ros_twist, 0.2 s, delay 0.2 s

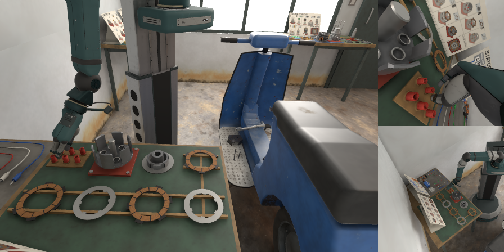R 159 -565 52, -31 -26 -91, 63 -78 1, 14, tips 15 26 125, 15 67 125, 6 44 74. Base. Camera 790 -666 499, -56 61 -55, 72 69 3

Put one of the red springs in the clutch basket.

twist: {linear: {x: 0.002, y: 0.001, z: -0.006}, angular: {x: 0.00, y: 0.00, z: 0.00}}
gripper: {position: 0.005}
thumb: {thumb_x: 0.000, thumb_y: 0.000, thumb_z: 0.000}
index: {index_x: 0.000, index_y: 0.000, index_z: 0.000}
middle: {middle_x: 0.000, middle_y: 0.000, middle_z: 0.000}
cmd_vel: {linear: {x: 0.000, y: 0.000}, angular: {z: 0.00}}
